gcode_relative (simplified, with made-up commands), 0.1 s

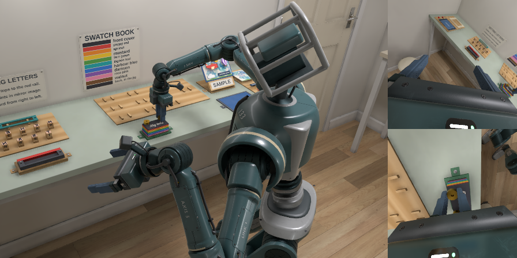R 522 -236 63, -1 -1 -100, -84 55 0, 23. L 367 429 315, 88 0 -48, 9 -98 17, 110. Base. Camera -64 1063 934, 26 -80 -54, -93 -36 7

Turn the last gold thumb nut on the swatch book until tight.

T1 G91 G1 X0.0 Y0.0 Z0.0 A0.0 B0.0 C0.0 S36.0
